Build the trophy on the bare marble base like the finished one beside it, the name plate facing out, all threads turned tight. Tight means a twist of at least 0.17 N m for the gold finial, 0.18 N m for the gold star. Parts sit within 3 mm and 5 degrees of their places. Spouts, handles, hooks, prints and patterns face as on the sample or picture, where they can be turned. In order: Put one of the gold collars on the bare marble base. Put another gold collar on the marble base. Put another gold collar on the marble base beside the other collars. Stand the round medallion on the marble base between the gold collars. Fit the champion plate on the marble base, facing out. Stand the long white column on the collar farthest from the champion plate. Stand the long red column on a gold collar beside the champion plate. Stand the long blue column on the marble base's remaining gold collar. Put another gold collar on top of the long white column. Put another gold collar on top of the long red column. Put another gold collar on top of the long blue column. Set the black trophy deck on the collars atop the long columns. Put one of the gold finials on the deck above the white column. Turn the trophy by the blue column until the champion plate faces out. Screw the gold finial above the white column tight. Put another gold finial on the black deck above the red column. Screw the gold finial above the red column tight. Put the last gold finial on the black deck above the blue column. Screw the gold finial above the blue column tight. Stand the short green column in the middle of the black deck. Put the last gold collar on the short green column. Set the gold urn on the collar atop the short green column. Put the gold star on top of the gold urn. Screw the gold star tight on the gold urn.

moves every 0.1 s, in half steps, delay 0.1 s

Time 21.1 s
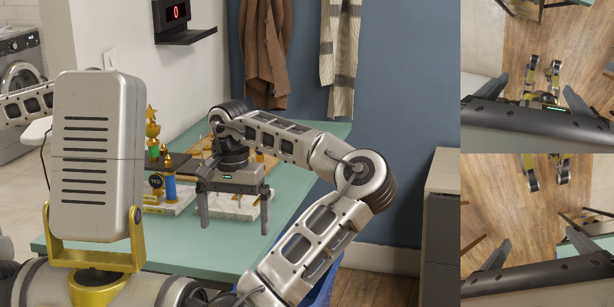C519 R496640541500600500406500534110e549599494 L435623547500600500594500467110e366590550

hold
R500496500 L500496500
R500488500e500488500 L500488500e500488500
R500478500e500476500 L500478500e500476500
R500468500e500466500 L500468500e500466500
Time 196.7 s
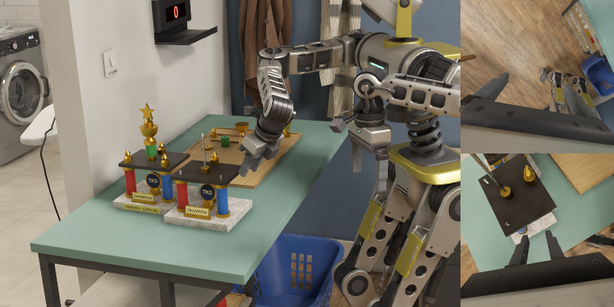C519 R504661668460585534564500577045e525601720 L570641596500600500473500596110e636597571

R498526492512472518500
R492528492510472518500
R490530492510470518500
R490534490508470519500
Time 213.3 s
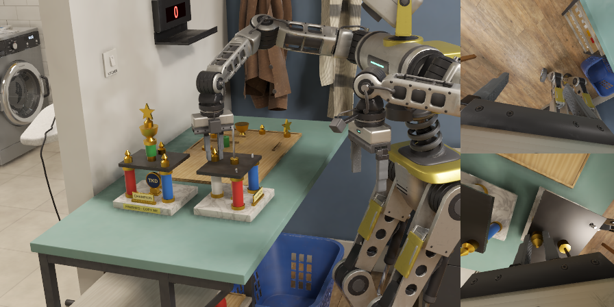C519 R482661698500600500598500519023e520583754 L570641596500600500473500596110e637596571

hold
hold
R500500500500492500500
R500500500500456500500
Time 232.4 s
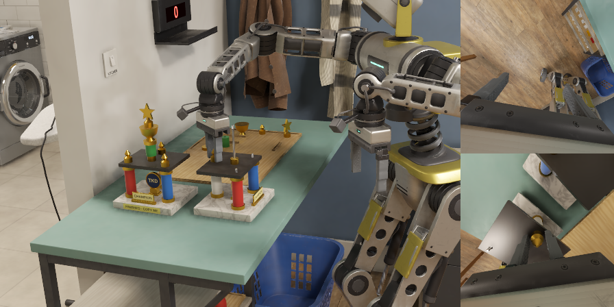C519 R482661697500600500448500586032e519589757 L570641596500600500473500596110e637596571

R500500500500500500468
hold
hold
hold
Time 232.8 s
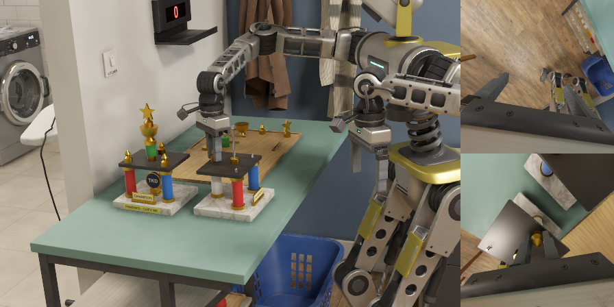C519 R482661697500600500447500585023e519589757 L570641596500600500473500596110e637596571

R500500500500508500500
R500500500500544500500
R500500500500580500500
R500500500500596500500
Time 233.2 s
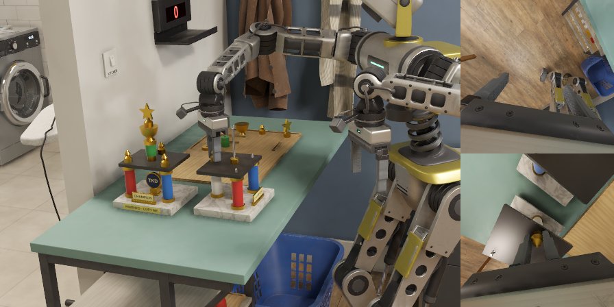C519 R482661697500600500468500595023e519589757 L570641596500600500473500596110e637596571

R500500500500600500500e501488494
R500500500500602500500
R500500500500602500500
R500502500500602500500
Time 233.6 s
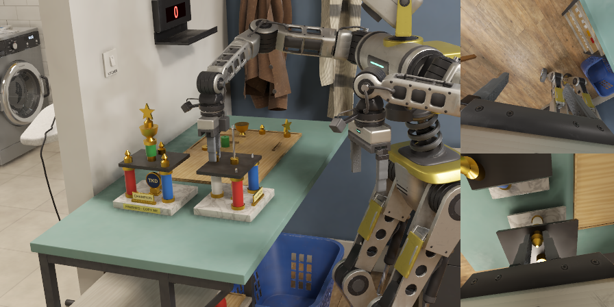C519 R482661698500600500541500591023e520587756 L570641596500600500473500596110e637596571

R500502500500600500500
R500500500500590500500
R500500500500578500500e503486495
R500500500500556500500
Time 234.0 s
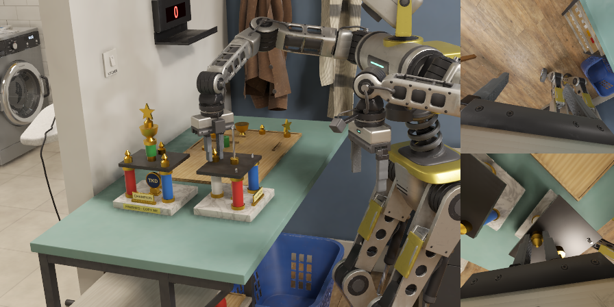C519 R482661698500600500590500544023e520585755 L570641596500600500473500596110e637596571

R500500500500534500510
R500500500500516500509
hold
hold
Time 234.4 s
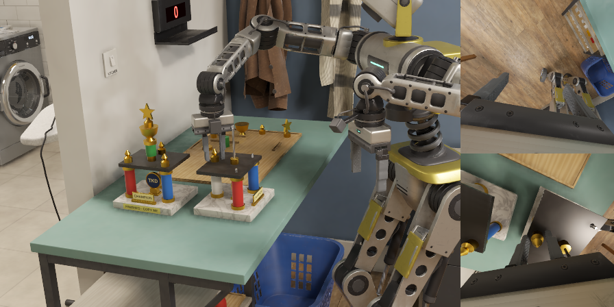C519 R482661698500600500598500522032e520584754 L570641596500600500473500596110e637596571

R500500500500492500500
R500500500500458500500
R500500500500420500500
R500500500500402500500
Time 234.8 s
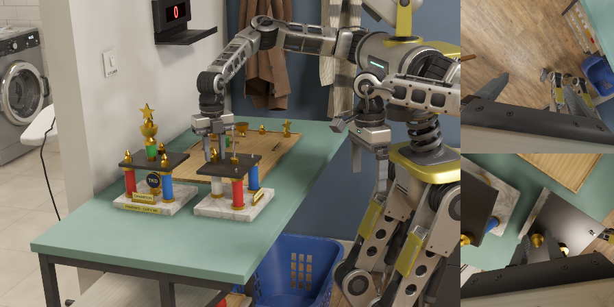C519 R482661698500600500591500542032e520584754 L570641596500600500473500596110e637596571

R500502500500400500500
R500502500500400500500
R500500500500398500500
R500500500500398500500
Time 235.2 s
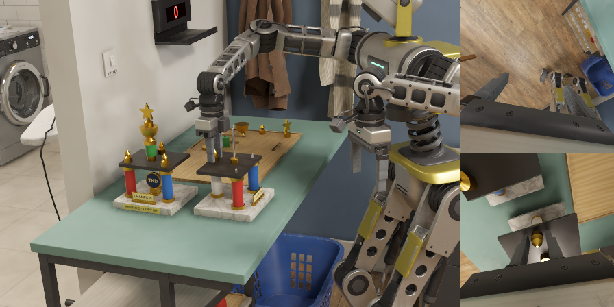C519 R482661697500600500537500593032e520587756 L570641596500600500473500596110e637596571

R500500500500400500500
R498500500500400500500
R500500500500406500500e500502502
R500500500500440500500
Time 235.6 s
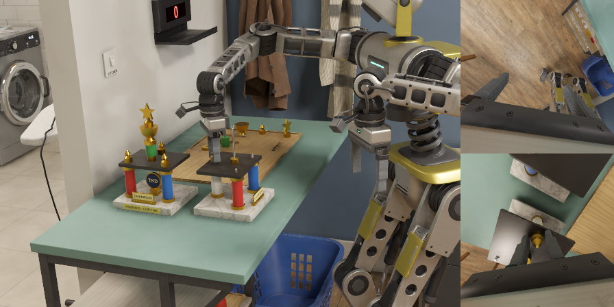C519 R481661698500600500464500593032e519589756 L570641596500600500473500596110e637596571

R500500500500478500500
hold
R500500500500500500468
hold
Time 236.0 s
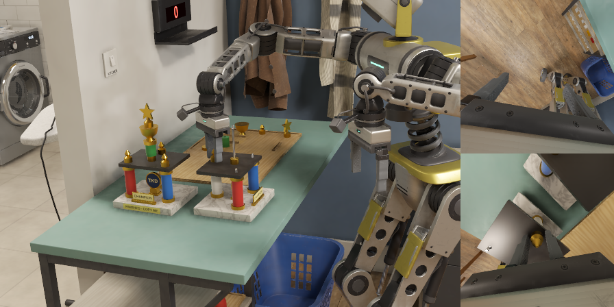C519 R481661698500600500448500585032e519589756 L570641596500600500473500596110e637596571

hold
R500500500
R500500500500508500500
R500500500500542500500
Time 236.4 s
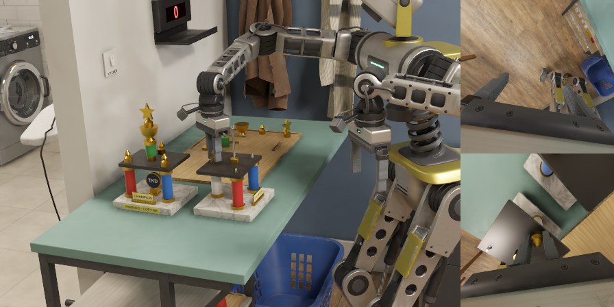C519 R482661697500600500448500586023e519589756 L570641596500600500473500596110e637596571

R500500500500580500500
R500500500500598500500
R500500500500600500500
R500500500500600500500
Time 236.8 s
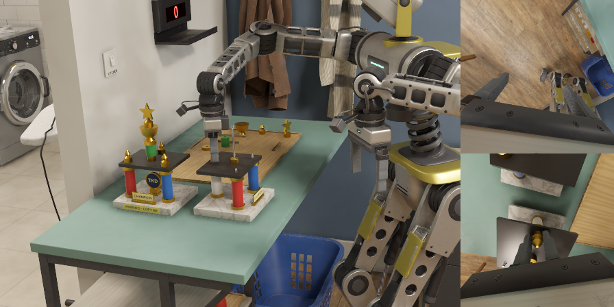C519 R482661698500600500504500600023e519588756 L570641596500600500473500596110e636596571

R500500500500602500500e501488494
R500500500500602500500
R500500500500600500500
R500500500500590500500
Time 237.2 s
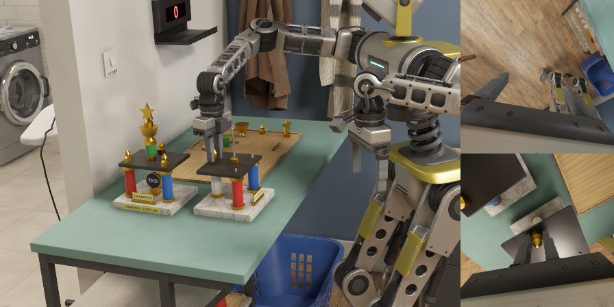C519 R482661698500600500571500570023e520586755 L570641596500600500473500596110e636596571

R500500500500578500500
R500500500500556500500
R500500500500534500510
R500500500500516500509
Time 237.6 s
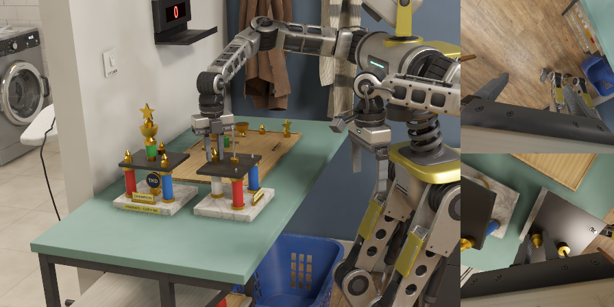C519 R482661698500600500596500527023e520585755 L570641596500600500473500596110e637596571

hold
hold
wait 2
R500500500500458500500
R500500500500416500500e500502502
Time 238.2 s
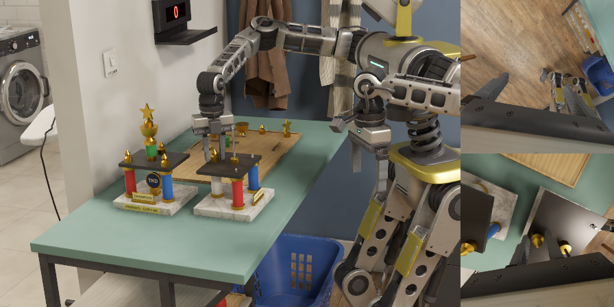C519 R482661698500600500597500523032e520584755 L570641596500600500473500596110e637596571

R500500500500400500500
R500500498500400500500
R500500500500400500500
R500500500500398500500
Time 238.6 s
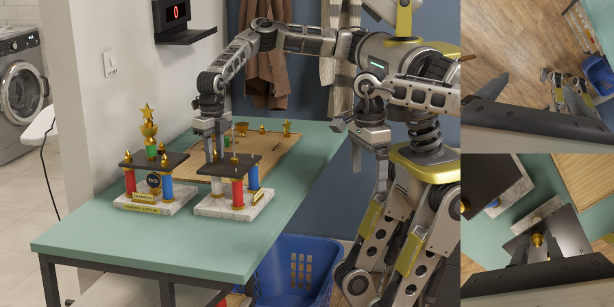C519 R482661697500600500562500579032e520586755 L570641596500600500473500596110e637596571

R500500500500398500500
R500500502500400500500
R500500500500400500500
R500500500500406500500
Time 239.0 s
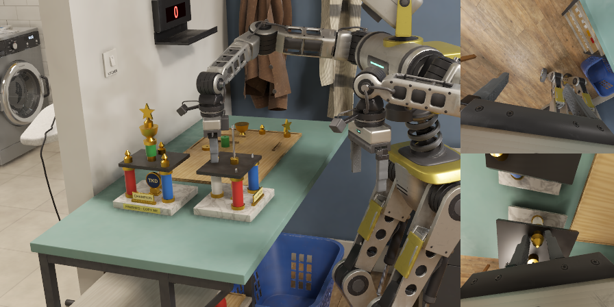C519 R482661697500600500491500600032e519588756 L570641596500600500473500596110e637596571

R500500500500440500500
hold
hold
R500500500500500500468
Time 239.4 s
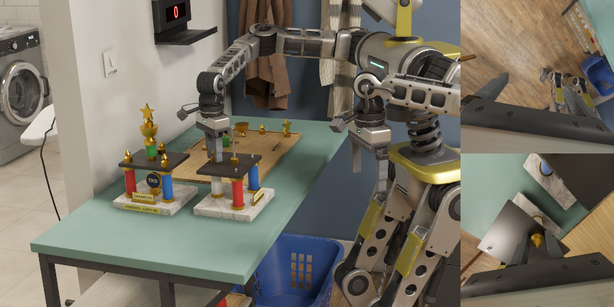C519 R482661698500600500448500585032e519590757 L570641596500600500473500596110e636596571

hold
hold
hold
R500500500500508500500
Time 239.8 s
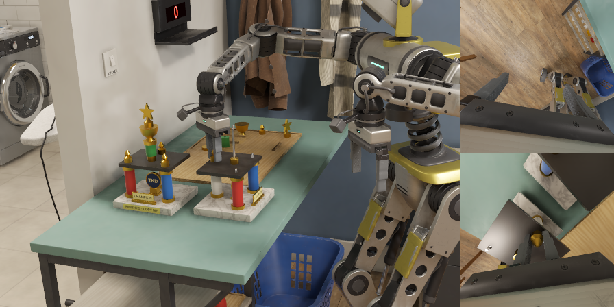C519 R482661698500600500448500585023e519590757 L570641596500600500473500596110e636596571

R500500500500542500500e502490498
R500500500500580500500
R500500500500598500500
R500500500500600500500
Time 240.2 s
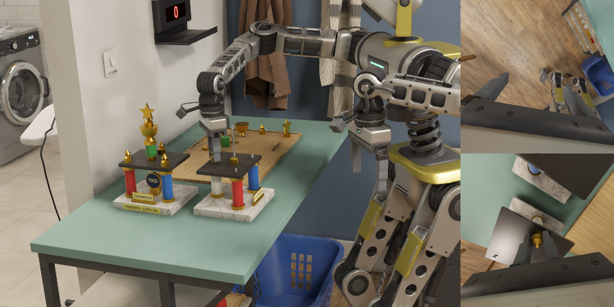C519 R482661698500600500476500597023e519588756 L570641596500600500473500596110e636596571

R500500500500600500500
R500500500500602500500
R500500500500602500500
R500500500500600500500e503484495
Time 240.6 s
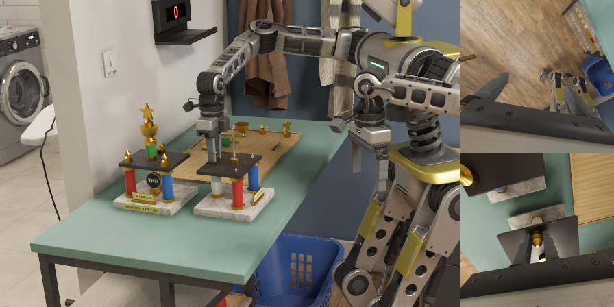C519 R482661697500600500549500587023e520587756 L570641596500600500473500596110e636596571

R500500500500590500500
R500500500500578500500
R500500500500556500500
R500500500500534500510
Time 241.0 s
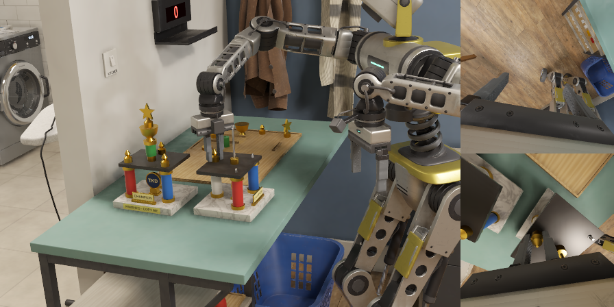C519 R482661697500600500593500537023e520584754 L570641596500600500473500596110e637596571

R500500500500516500509
hold
hold
R500500500500492500500
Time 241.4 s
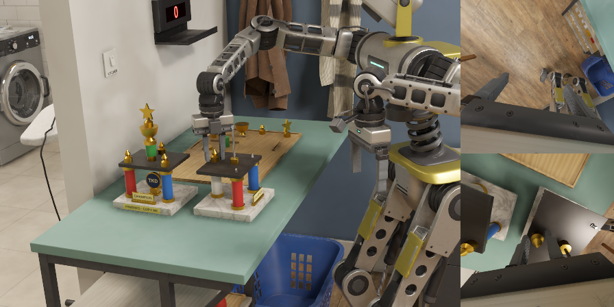C519 R482661697500600500598500522032e520584754 L570641596500600500473500596110e637596571

R500500500500458500500
R500500500500420500500
R500500500500402500500
R500502500500400500500
